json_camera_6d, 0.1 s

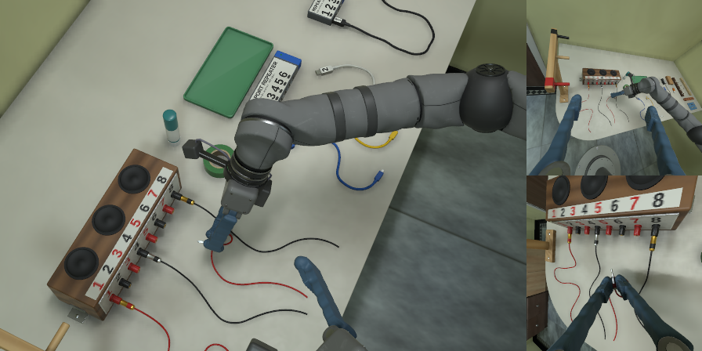R -80 107 1161, -34 70 63, 11 -63 77, 7. L 0 150 720, -40 -26 88, 69 -72 9, 124. Camera 1927, 2 -46 -89
{"right": {"position": [-0.080, 0.107, 1.161], "rotation": [-0.932, -0.333, -0.140, 0.111, -0.633, 0.766], "gripper": 0.007}, "left": {"position": [0.000, 0.150, 0.720], "rotation": [-0.606, -0.644, -0.466, 0.690, -0.718, 0.094], "gripper": 0.124}}

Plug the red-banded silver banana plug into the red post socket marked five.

{"right": {"position": [-0.099, 0.119, 1.160], "rotation": [-0.862, -0.505, -0.050, 0.275, -0.548, 0.790], "gripper": 0.003}, "left": {"position": [0.000, 0.150, 0.720], "rotation": [-0.606, -0.644, -0.466, 0.690, -0.717, 0.094], "gripper": 0.124}}
